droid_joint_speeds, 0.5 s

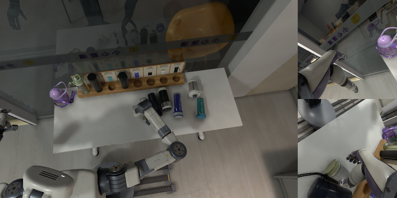R joints 31 67 -39 105 78 -75 -73, 476 -383 848, 25 -38 -89, -5 91 -41, 73, tips 15 2 125, 21 90 125, 4 91 125, -13 91 122, -26 89 109. L joints 65 91 -59 132 50 -70 62, 479 400 1050, 20 10 -97, -95 -24 -22, 96, tips 15 12 123, 21 -106 124, 4 -106 125, -13 -107 122, -28 -104 102. Torso joints 689. Base. Camera 70 -374 2177, 35 -5 -93, -14 -99 0

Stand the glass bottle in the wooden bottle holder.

[-0.10, -0.09, -0.01, -0.33, 0.08, 0.18, -0.33, 0.21, 0.000, -0.002, 0.000, 0.000, 0.003, 0.000, 0.000, 0.004, 0.000, 0.000, 0.004, 0.000, 0.000, 0.003, -0.001, 0.00, 0.01, 0.00, 0.00, 0.00, 0.00, 0.00, 0.00, 0.000, 0.000, 0.000, 0.000, 0.000, 0.000, 0.000, 0.000, 0.000, 0.000, 0.000, 0.000, 0.000, 0.000, 0.000, 0.000, 0.000, 0.000, 0.000]
